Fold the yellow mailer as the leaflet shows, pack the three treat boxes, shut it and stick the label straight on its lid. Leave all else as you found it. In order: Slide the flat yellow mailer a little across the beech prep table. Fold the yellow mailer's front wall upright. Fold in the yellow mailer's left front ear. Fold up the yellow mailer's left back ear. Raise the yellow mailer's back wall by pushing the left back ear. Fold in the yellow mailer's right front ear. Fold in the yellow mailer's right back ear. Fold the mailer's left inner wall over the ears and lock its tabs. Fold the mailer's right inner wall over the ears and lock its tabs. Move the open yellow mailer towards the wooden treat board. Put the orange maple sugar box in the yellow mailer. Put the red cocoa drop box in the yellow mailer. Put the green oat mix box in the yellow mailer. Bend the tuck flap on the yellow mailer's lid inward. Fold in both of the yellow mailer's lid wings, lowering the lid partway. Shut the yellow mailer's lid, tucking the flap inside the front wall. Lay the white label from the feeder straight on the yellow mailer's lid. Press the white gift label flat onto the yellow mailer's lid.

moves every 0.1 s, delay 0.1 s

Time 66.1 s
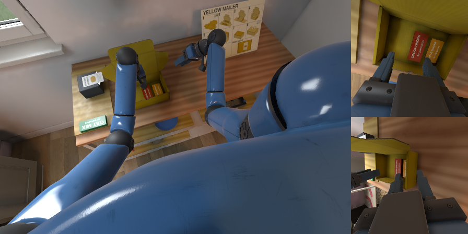C565 R503647394434574514569553550034e543638314 L448657367491597521587498549073e450628282

L455501452511465499500
L455502452511466499500
L455503453509466498500
L453506457507466497500
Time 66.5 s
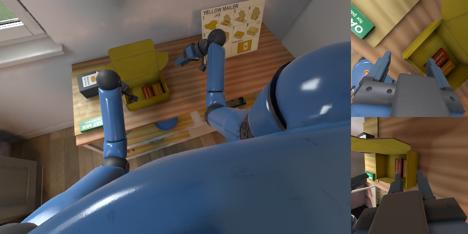C565 R504646395434574514569553550034e544638315 L426658344479594529546484587080e444643258

L450511462505466497500
L448518469501465496500
L447522476498465495500
L446524479495470495500
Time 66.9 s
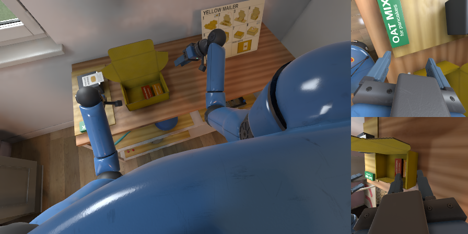C565 R504646395434574514569553550034e544638315 L404665329473594518495479598080e439645250

L450523481493477496500
L470514488495487498500
L490504496
L499499499500500500500
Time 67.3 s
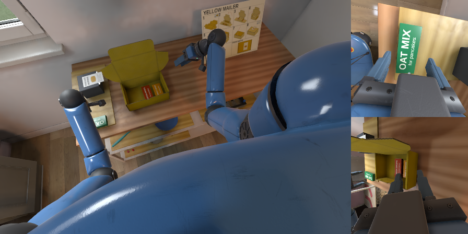C565 R504647394434574514569553550034e544638314 L390671324474596506473487595080e435644252

hold
hold
L497519501493498497500
L495537501488496494500
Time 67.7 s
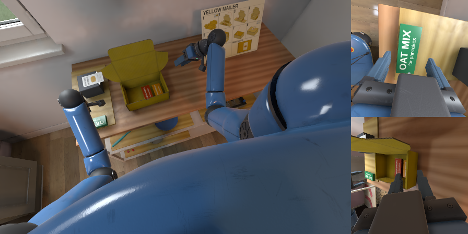C565 R503646395434574514569553550034e543638315 L390672324475597505472488595080e434644252

L496535501491497495500
L499525500497499498475
L501513499
L501504499
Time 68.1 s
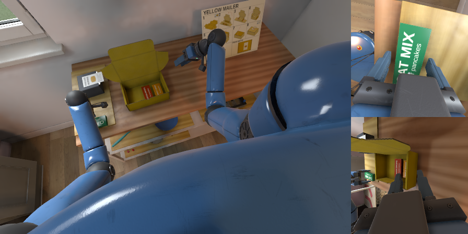C565 R504647394434574514569553550034e544638314 L389686324481598493468501595080e432642256

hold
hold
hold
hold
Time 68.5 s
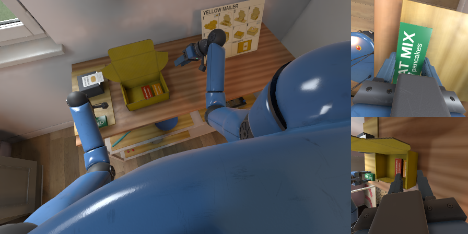C565 R504646395434574514569553550034e544638315 L389686324480598494468500595057e432642256

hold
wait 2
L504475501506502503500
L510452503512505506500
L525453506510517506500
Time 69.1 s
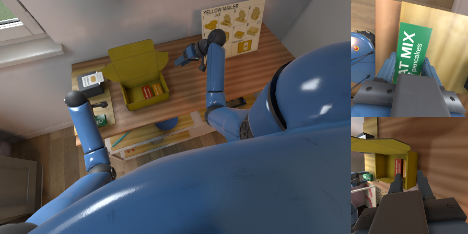C565 R504647394434574514569553550034e544638314 L390679324477597500471493595057e434643254

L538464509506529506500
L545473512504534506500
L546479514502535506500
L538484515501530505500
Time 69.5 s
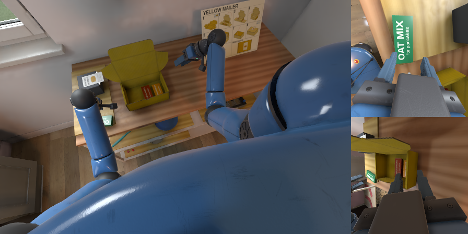C565 R503646395434574514569553550034e543638315 L406664329473594521514483597055e439646249

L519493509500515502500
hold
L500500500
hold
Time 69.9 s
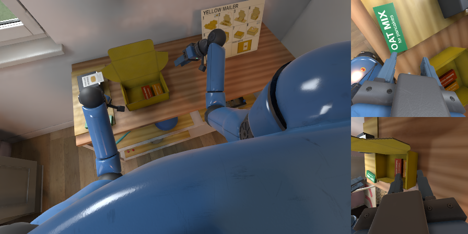C565 R504646395434574514569553550034e544638314 L414661332475593526534483593055e442646249

L496502499500497500525
L480511494497486498500
L465519489496476495500
L458522488496472495500
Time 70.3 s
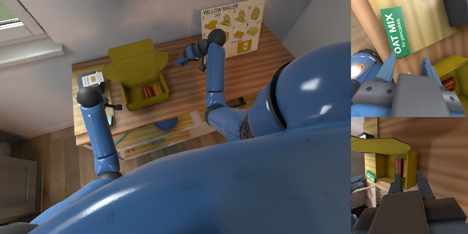C565 R503646395434574514569553550034e543638315 L408664331474594520520485597065e441646250

L462520489497474496500
L478511493498484498500
L494503498
L501499500
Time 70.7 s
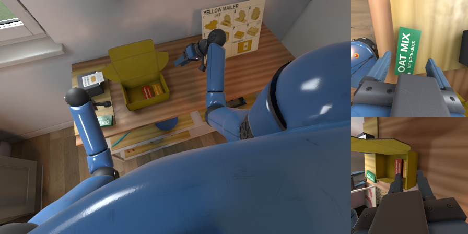C565 R504646394434574514569553550034e544638314 L395671327475596508489489599080e437644252

hold
hold
L499503500499500499500
L499520500494499497500
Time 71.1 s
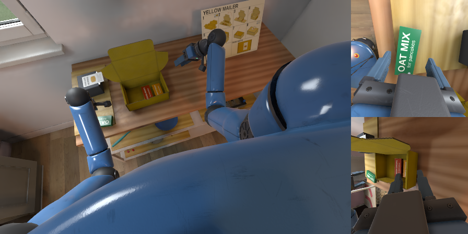C565 R504646395434574514569553550034e543638315 L395671327474596508489489599080e436644253

L499536500490498495500
L500534500493498497500
L500523500498499499475
L501513499
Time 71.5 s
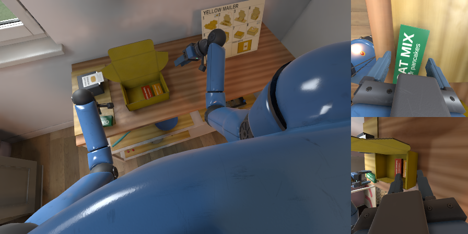C565 R504647394434574514569553550034e544638314 L395684327479598497486500599080e435643255

L500505499
hold
hold
hold
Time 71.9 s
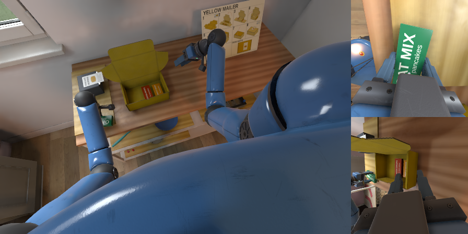C565 R504646395434574514569553550034e544638315 L395687327479598497486500599058e435643255

hold
hold
L504474501504502502500
L510449502508506504500
L525449505510518505500
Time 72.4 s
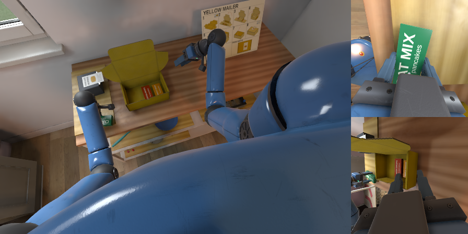C565 R504647394434574514569553550034e544638314 L396682327478598500487497599057e436644254

L539459509509531506500
L546467514506536507500
L547473520503536506500
L542482531499535504500
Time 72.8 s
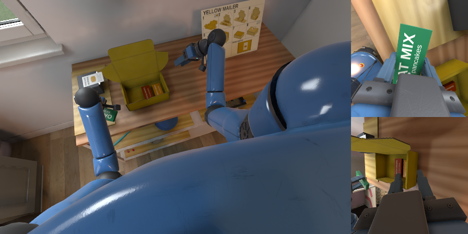C565 R503646395434574514569553550034e543638315 L410663331474594522528485595057e441646250

L537490541495533502500
L534496547491533501500
L531498549489533501500
L530501549490532501500
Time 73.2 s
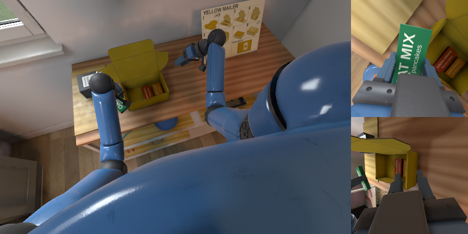C565 R504646395434574514569553550034e544638315 L428658348484595527572493569057e444641263

L529507547492528500500
L521526535495517499500
L511546520
L503555509
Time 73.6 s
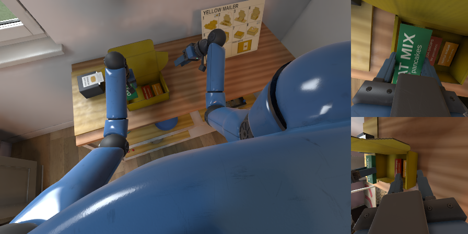C565 R503647394434574514569553550034e543638314 L439663368493598519593500536057e445630280

L499552504
L498540503
L498527502501499500506
L499514501
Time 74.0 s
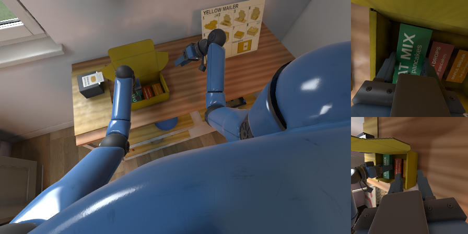C565 R504646395434574514569553550034e544638315 L440685371493598519594500535057e446630280

hold
hold
hold
hold
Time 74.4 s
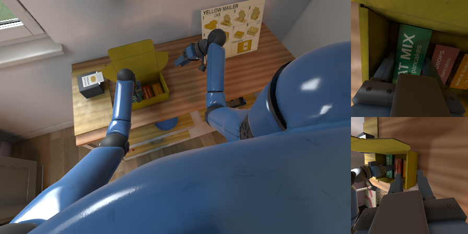C565 R504646395434574514569553550034e543638315 L440689371493598519593500536063e446630280

R494493503489508501496 L500490500
R488486506479515503500 L500478500
R486483507477518504500 L500460499
R486484506477520505500 L499446498500501500471
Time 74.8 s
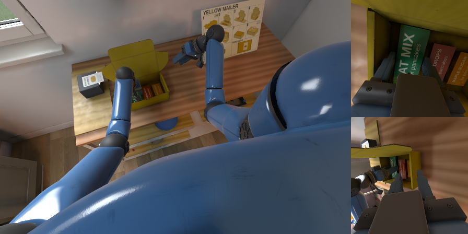C565 R500643396433574509573563527030e542634321 L440682371493598519593500536063e446630280

R487483506477520507500 L494442495501505500500
R487484506477520508500 L487447492503510499500
R487484507475518508500 L476459489507520498500
R486484507473516507500 L467472486510529498500
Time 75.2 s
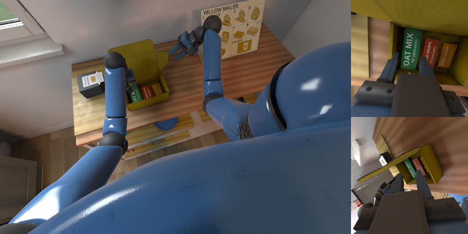C565 R495636399429570505569571486030e541631325 L437660369495597523596498528042e444629281

R486483507471516506500 L462479484511533497500
R486484506470515506500 L460481484512534497500
R486484506470514506500 L460481486512534497500
R487484507470513505500 L462480490512534497500
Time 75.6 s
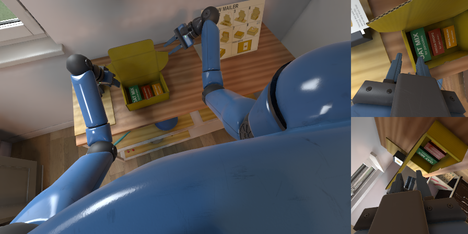C565 R489629402422562493553561441030e540625333 L422649363514592537598494480034e433634273

R487484507469511504500 L469479507512533498500
R487484507468510503500 L477479524512533498500
R488485507469509502500 L485481533511532498500
R489487507472507502500 L491484536510529498500
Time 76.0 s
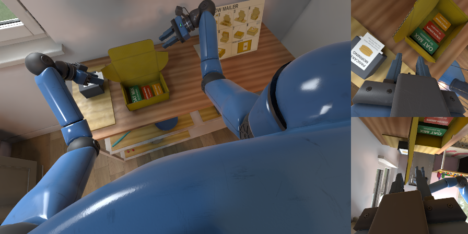C565 R483622405416551480537527411030e538616341 L408640366538583540574498433034e419626278

R492490504481504501500 L496489525507520498500
L499495509
L501499500501501501500
R501499498500500500500 L501499499
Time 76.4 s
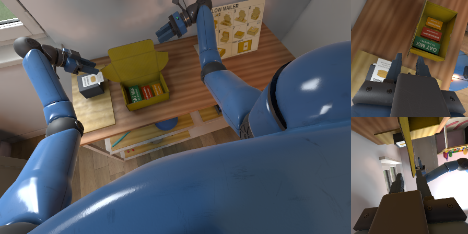C565 R479618406414543472531500405030e537609345 L405636375552578535551504414034e411612287

hold
hold
hold
hold
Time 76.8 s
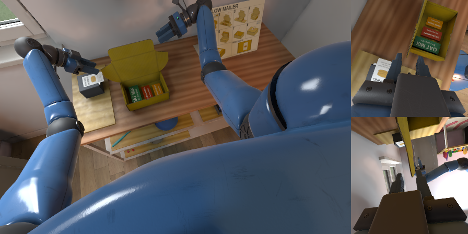C565 R479618407414543472531500405030e537610345 L405635376551578535551505414034e412612288

R500500500 L501500500
L501500500
hold
hold
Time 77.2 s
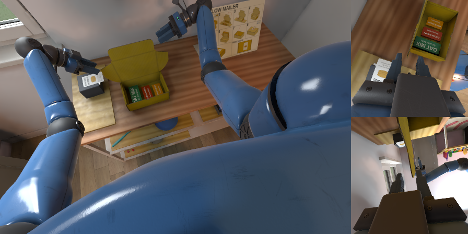C565 R479618407414543472531500405030e537609345 L405636376551578535551505414034e412613288

R490505496501499500500 L505509504
R479510492501498500500 L510518508
R474512490500497500500 L512521509
R476510490500497500479 L512519508500499499475
